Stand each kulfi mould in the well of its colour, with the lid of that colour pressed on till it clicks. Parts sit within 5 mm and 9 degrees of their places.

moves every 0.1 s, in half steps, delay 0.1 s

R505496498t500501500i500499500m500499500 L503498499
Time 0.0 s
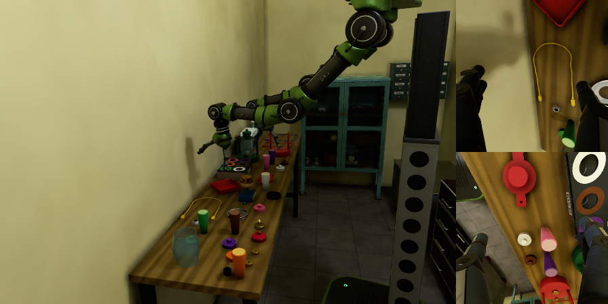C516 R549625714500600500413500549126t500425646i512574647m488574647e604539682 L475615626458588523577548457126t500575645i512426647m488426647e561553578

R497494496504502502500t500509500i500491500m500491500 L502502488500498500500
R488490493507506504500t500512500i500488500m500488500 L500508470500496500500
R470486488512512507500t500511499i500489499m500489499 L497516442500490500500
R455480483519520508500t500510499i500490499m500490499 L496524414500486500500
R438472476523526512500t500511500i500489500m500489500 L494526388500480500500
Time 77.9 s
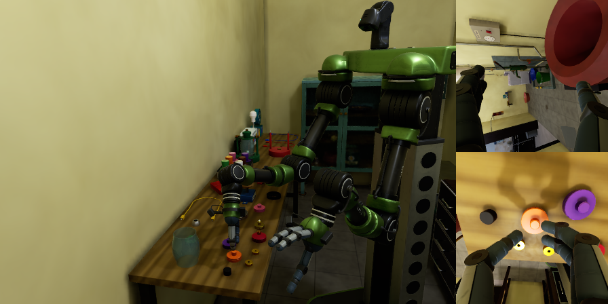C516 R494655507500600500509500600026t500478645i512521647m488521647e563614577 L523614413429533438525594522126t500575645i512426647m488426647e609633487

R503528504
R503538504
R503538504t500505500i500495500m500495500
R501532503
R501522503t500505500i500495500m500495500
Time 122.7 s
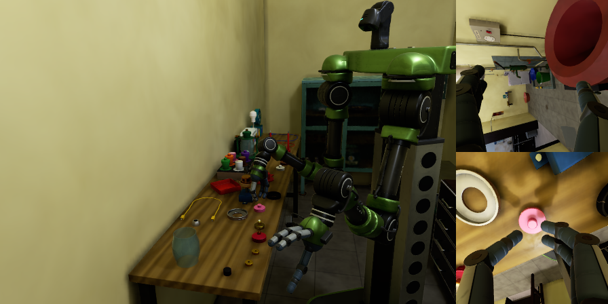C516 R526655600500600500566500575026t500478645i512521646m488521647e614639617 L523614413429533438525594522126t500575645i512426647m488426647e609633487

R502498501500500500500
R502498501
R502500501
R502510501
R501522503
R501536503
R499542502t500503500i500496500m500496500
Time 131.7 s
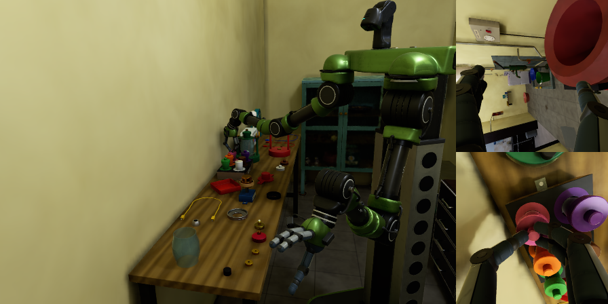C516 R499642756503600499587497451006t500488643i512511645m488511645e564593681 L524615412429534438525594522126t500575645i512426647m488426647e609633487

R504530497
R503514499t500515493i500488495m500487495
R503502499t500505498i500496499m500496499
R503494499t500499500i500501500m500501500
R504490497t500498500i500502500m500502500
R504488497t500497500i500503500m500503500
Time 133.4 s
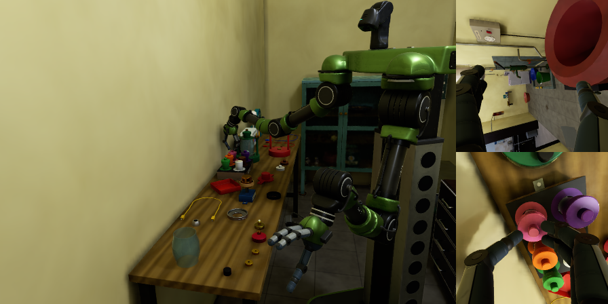C516 R499638757504600498587495452025t500478645i512521647m488521647e564593681 L523614413429533438525594522126t500575645i512426647m488426647e609633487

R600458504501504503500
R624476505501504503500
R639500507501504503500
R642518506499504502500
R642534506500506500500
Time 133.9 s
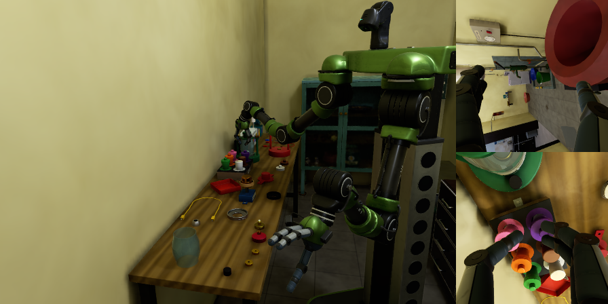C516 R517631758503600498586497449025t500478645i512521647m488521647e574602680 L523614413429533438525594522126t500575645i512426647m488426647e609633487

R639544507500506500500
R638550506502506501500
R638552506
R638552506501506503500
R635552506501506503500
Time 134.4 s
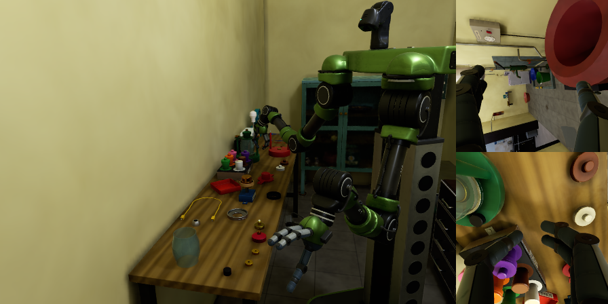C516 R545640759502600499584498446025t500478645i512521647m488521647e590614676 L523614413429533438525594522126t500575645i512426647m488426647e609633487

R632552507502506501500
R628552507502506501500
R615546505
R598538503
R574528501
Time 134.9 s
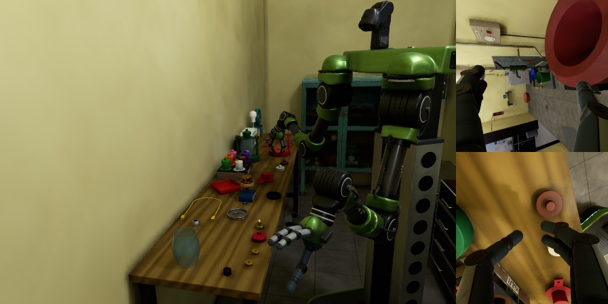C516 R574651761500600500582500443025t500478645i512521647m488521647e602621671 L523614413429533438525594522126t500575645i512426647m488426647e609633487

R554520502
R531512501
hold
hold
hold
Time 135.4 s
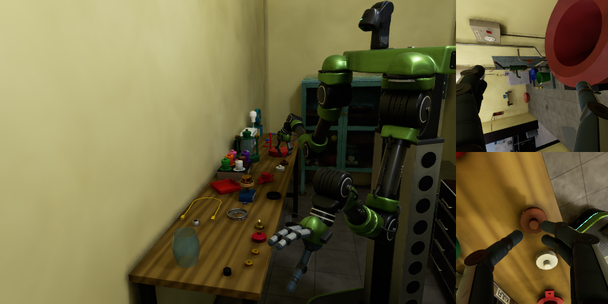C516 R582655762500600500582500443025t500478645i512521647m488521647e607623669 L523614413429533438525594522126t500575645i512426647m488426647e609633487

R503510499
R503522499
R503536499
R502540501t500503500i500496500m500495500
R502536501t500504500i500495500
R503528499t500504500i500495500m500495500
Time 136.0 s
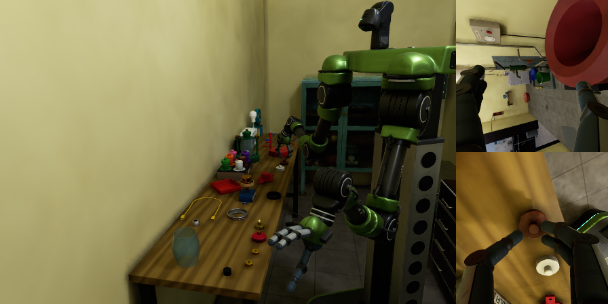C516 R582660762500600500582500443024t500479645i512520647m488520647e607623668 L523614413429533438525594522126t500575645i512426647m488426647e609633487

R501516498t500504500i500495500m500494500
Rt500504500i500495500m500495500
Rt500504500i500495500m500494500
Rt500502501i500495500m500494500
Rt500503499i500497499m500497499
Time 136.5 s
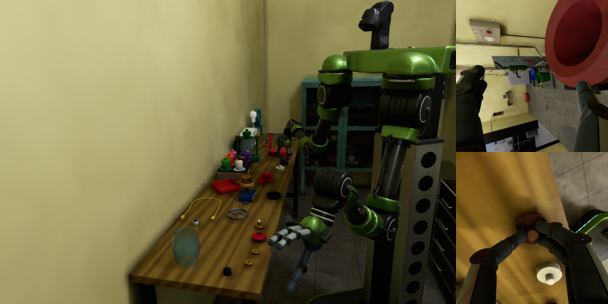C516 R582664762500600500582500443011t500484645i512513647m488513647e607624668 L523614413429533438525594522126t500575645i512426647m488426647e609633487

R503500499t500513495i500491496m500491496
Rt500521489i500485493m500485492
Rt500522488i500483492m500483491
Rt500522489i500482492m500483492
R503496499m500482492
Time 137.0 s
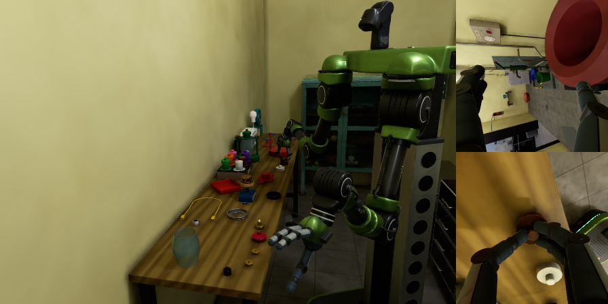C516 R582664762500600500582500443007t500487644i512511646m488510646e607624668 L523614413429533438525594522126t500575645i512426647m488426647e609633487

R501482498
R496464495500496500500
R479442489500488500500
R458426477500480500500
R435418465500472500500
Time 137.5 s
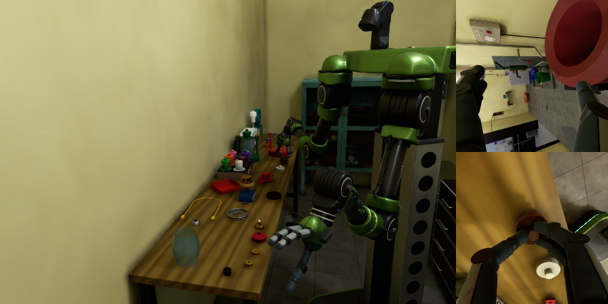C516 R581660761500600500583500444006t500487644i512511646m488510646e607623668 L523614413429533438525594522126t500575645i512426647m488426647e609633487

R417418456500468500500
R403426448498466499500
R396434444498466499500
R391446441498466499500
R389454441498468499500
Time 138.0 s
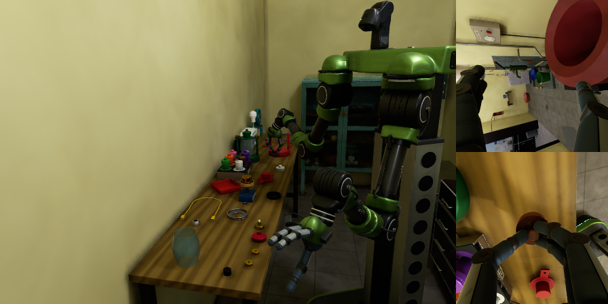C516 R564644753501600500593499463006t500487644i512511646m488510646e600622669 L523614413429533438525594522126t500575645i512426647m488426647e609633487

R387460440498468499500
R385464439498468499500
R383466439498466499500
R382468441499466497500
R383474447499468497500
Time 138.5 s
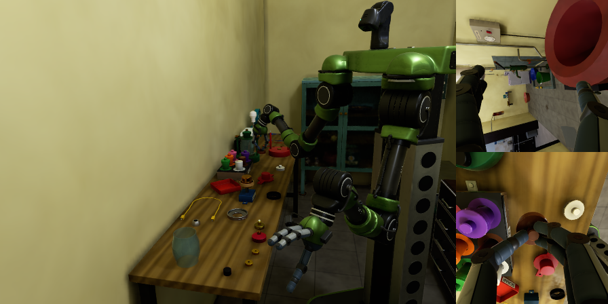C516 R541636741503600500599497485006t500487644i512511646m488510646e589619669 L523614413429533438525594522126t500575645i512426647m488426647e609633487

R387480453499468497500
R398486461500472500500
R414490470500476500500
R434494478500484500500
R454496484500490500500
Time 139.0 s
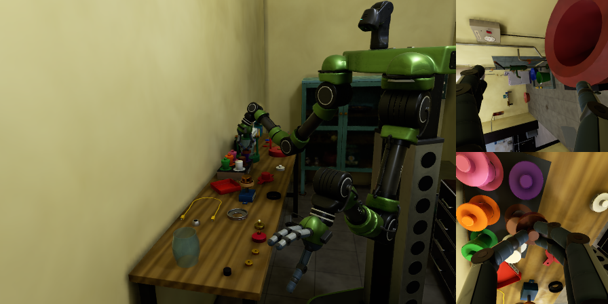C516 R519633732505600500600495507006t500487644i512511646m488510646e578614669 L523614413429533438525594522126t500575645i512426647m488426647e609633487

R475496491500494500500
R489498494
hold
Rt500520490i500482491
hold
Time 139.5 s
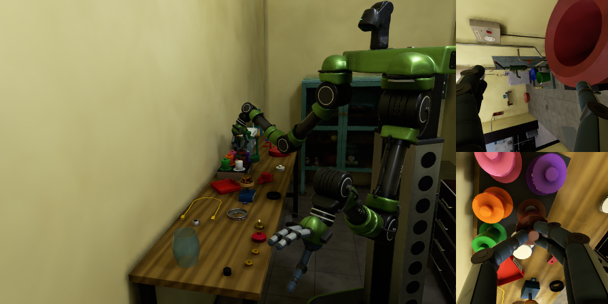C516 R512633730505600500599495512006t500487644i512511646m488510646e574612669 L523614413429533438525594522126t500575645i512426647m488426647e609633487

hold
R503512499
R504528500
R504538500
R505538498
R504534497
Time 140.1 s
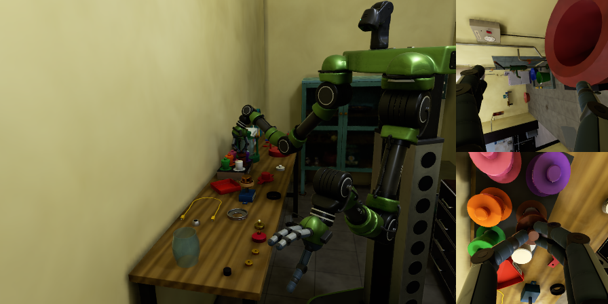C516 R513637730505600500599495512006t500487644i512511646m488510646e575613669 L523614413429533438525594522126t500575645i512426647m488426647e609633487

R501528498
R501518498
hold
hold
hold
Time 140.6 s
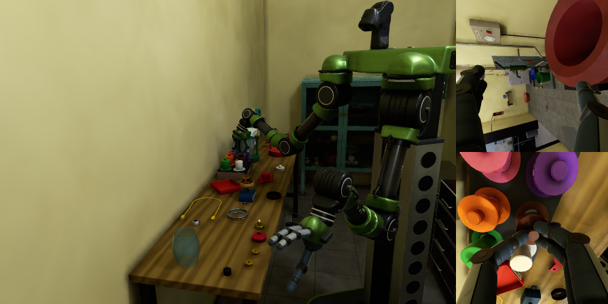C516 R512641730505600500599495512006t500487644i512511646m488510646e576615667 L523614413429533438525594522126t500575645i512426647m488426647e609633487

hold
R503516499
R504530497
R506542497
R506550497
R504550497
R504550497
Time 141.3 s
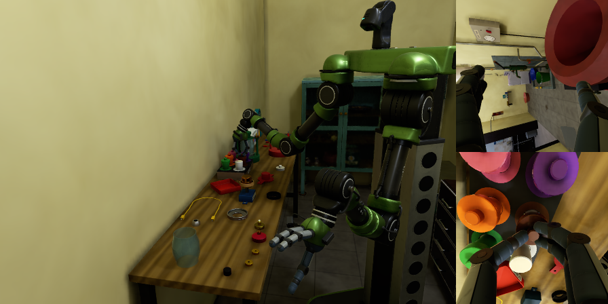C516 R513642730503600502599496512006t500487643i512511646m488510646e576615667 L524614412429533438525594522126t500575645i512426647m488426647e609633487

hold
hold
R503530499
R502514501t500515494i500487495m500486495
R502502501t500505498i500495499m500495499
R502494501t500499500i500501500m500501500
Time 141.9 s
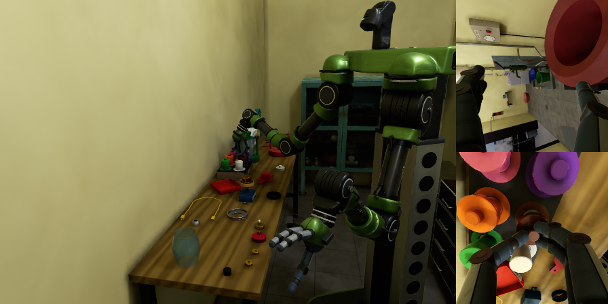C516 R513642730504600501599496512006t500487643i512511645m488511646e576615667 L523614413429533438525594522126t500575645i512426647m488426647e609633487

R503492499t500498500i500502500m500502500
R503490499t500497500i500503500m500503500
Rt500496500i500504500m500504500
R504490497t500494501i500507500m500508500
hold
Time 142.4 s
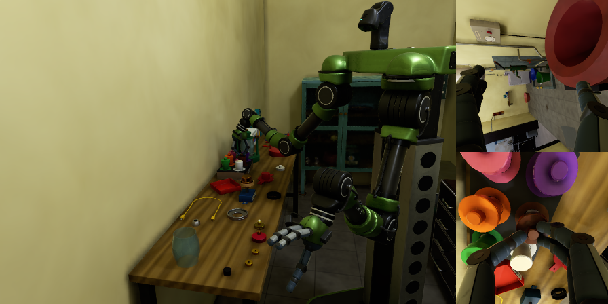C516 R512641730505600500599495512016t500482644i512516646m488515646e576615667 L523614413429533438525594522126t500575645i512426647m488426647e609633487

Rm500505501
Rt500498501i500502501
hold
R503488499
R504470500500502500500
R520454501500506500500
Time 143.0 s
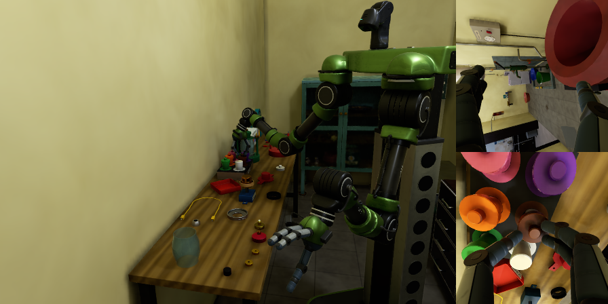C516 R513640730505600500599495512026t500478645i512521647m488521647e576614668 L523614413429533438525594522126t500575645i512426647m488426647e609633487

R546446504499512502500
R579456506501520503500
R611478509501528503500
R630506511501532503500
R638532510498532504500
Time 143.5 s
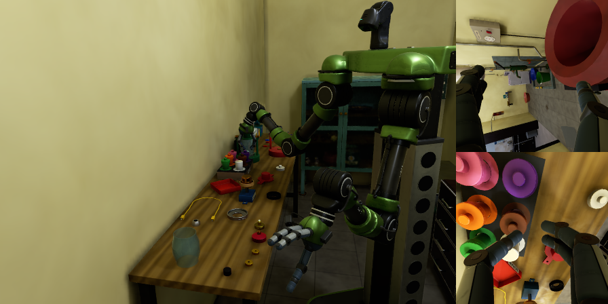C516 R525632732503600500600497500026t500478645i512521647m488521647e580616668 L523614413429533438525594522126t500575645i512426647m488426647e609633487

R636550509500532504500
R633562510501532503500
R629568510502532501500
R626570511502532501500
R615568509499530502500
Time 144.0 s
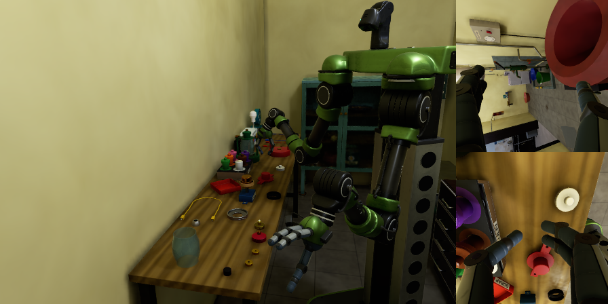C516 R552643734501600500597499477026t500478645i512521647m488521647e595626660 L523614413429533438525594522126t500575645i512426647m488426647e609633487

R602560509501526503500
R580550507500522500500
R560538503502516501500
R538524502
R521512500
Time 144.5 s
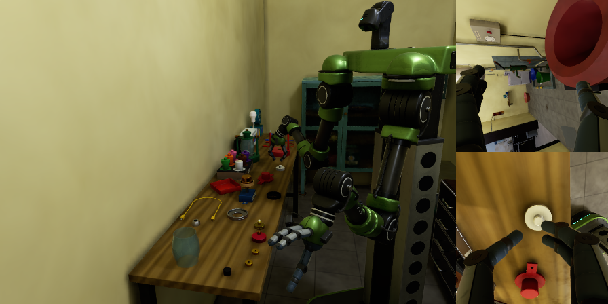C516 R569653736500600500593500462026t500478645i512521647m488521647e604631652 L523614413429533438525594522126t500575645i512426647m488426647e609633487

hold
R504500500
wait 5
R502500501
hold
hold
hold
R501510498
R501522498
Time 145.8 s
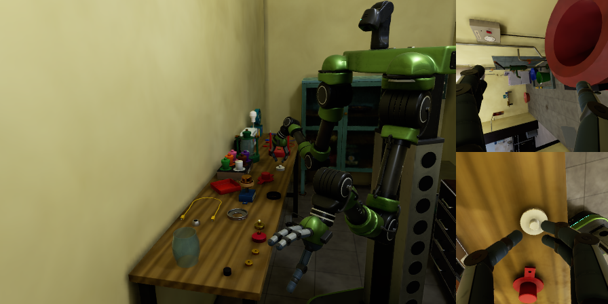C516 R571655736499600500592501461026t500478645i512521647m488521647e605632651 L523614413429533438525594522126t500575645i512426647m488426647e609633487

R501536498
R502542501t500504500i500495500m500495500
R502538501i500494500
R502528501t500504500i500494500m500494500
R503516499t500504501i500494500m500494500
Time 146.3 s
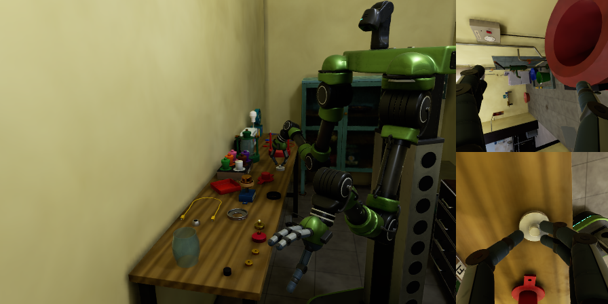C516 R571662736500600500592500461020t500480645i512518647m488518647e606633649 L523614413429533438525594522126t500575645i512426647m488426647e609633487

Rt500504501i500494500m500494500
Rt500505500i500494500m500494500
Rt500501500i500494500m500497500
Rt500509496i500493497m500493497
Rt500518491i500488494m500488494
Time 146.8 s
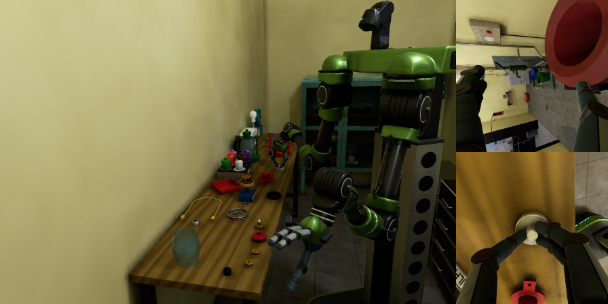C516 R571664736499600500592501461011t500484646i512511648m488512647e606633649 L523614413429533438525594522126t500575645i512426647m488426647e609633487

Rt500525487i500484491m500483491
Rt500523488i500484492
R500490500t500522489i500483492m500483492
R498474499500498500500
R486450492500494500500
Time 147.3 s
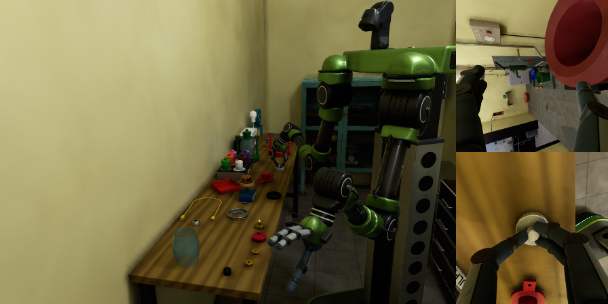C516 R571664736500600500592501461006t500487644i512510646m488511646e606633649 L523614413429533438525594522126t500575645i512426647m488426647e609633487

R466428484499486497500
R442416473499480497500
R420414464499474497500
R404420455498472499500
R393426450498472499500
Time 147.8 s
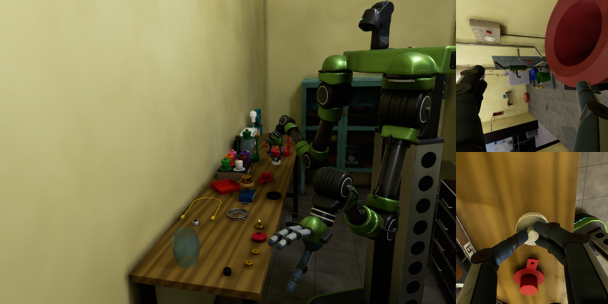C516 R563651733501600500595499470006t500487644i512510646m488511646e602631653 L523614413429533438525594522126t500575645i512426647m488426647e609633487

R388436447498472499500
R382444446498472499500
R379454446499472497500
R374460446499472497500
R375466449499472497500
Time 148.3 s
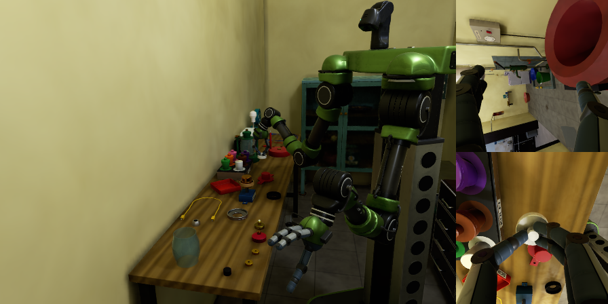C516 R540638722502600500599498489006t500487644i512510646m488511646e591627656 L523614413429533438525594522126t500575645i512426647m488426647e609633487

R376472452499472497500
R386478459498476499500
R398484466500480500500
R418490474500486500500
R440494481
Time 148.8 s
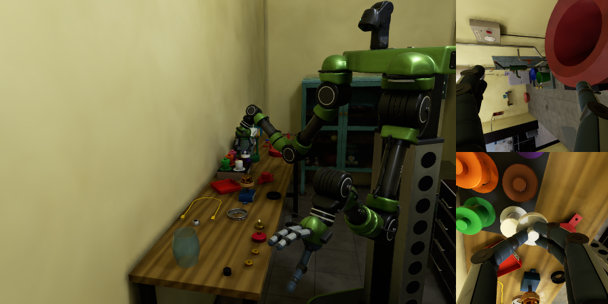C516 R515633713505600500600495507006t500487644i512510646m488511646e578621659 L523614413429533438525594522126t500575645i512426647m488426647e609633487

R461498488500496500500
hold
hold
R501498498t500521490
hold
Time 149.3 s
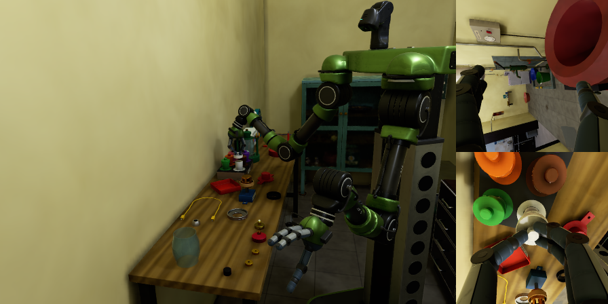C516 R507633711505600500599495511006t500487644i512510646m488511646e573619659 L523614413429533438525594522126t500575645i512426647m488426647e609633487

hold
R504512500
R504528500
R506538501
R504538500
R503532499
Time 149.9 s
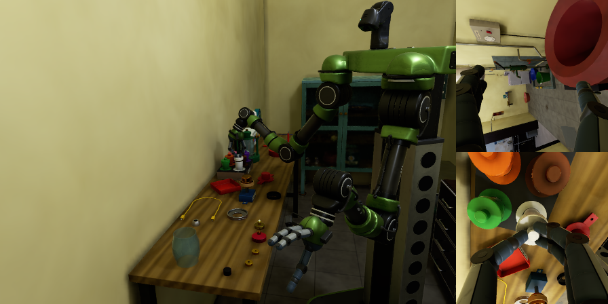C516 R507636711505600500599495511006t500487644i512510646m488511646e574620658 L523614413429533438525594522126t500575645i512426647m488426647e609633487

R504528497
R501518498
hold
R503504499
hold
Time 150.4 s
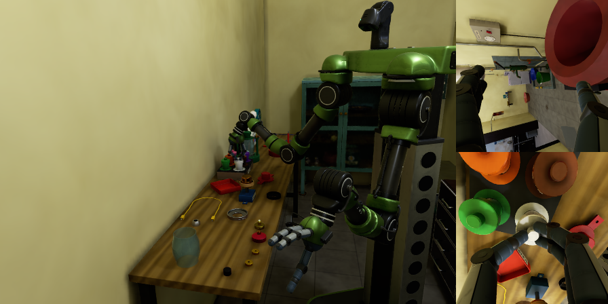C516 R507641711505600500599495511006t500487644i512510646m488511646e576621656 L523614413429533438525594522126t500575645i512426647m488426647e609633487

hold
R503518499
R504530497
R506542497
R505550496
R505550498
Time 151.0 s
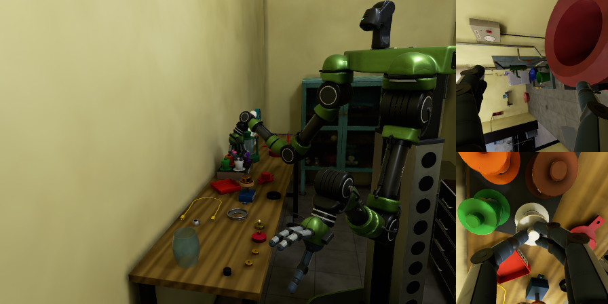C516 R507641711504600501599496511006t500487644i512511646m488511646e576622656 L524614413429533438525594522126t500575645i512426647m488426647e609633487

hold
hold
R505550498
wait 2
R503532499
R502514501t500516493i500487495m500487495
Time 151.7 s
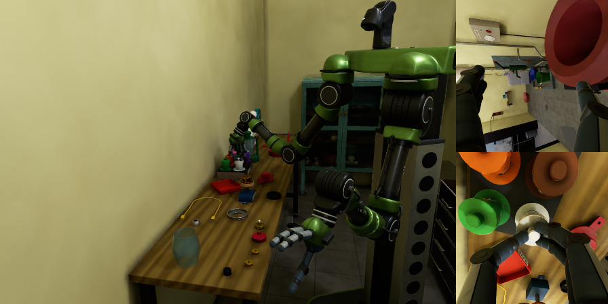C516 R507642711503600502599497511006t500488643i512511646m488511645e576622656 L524614412429533438525594522126t500575645i512426647m488426647e609633487

R502504501t500505498i500495499m500495499
R502496501t500499500i500501500m500501500
R502492501t500498500i500502500m500502500
R503490499t500497500i500503500m500503500
Rt500496500i500504500m500504500
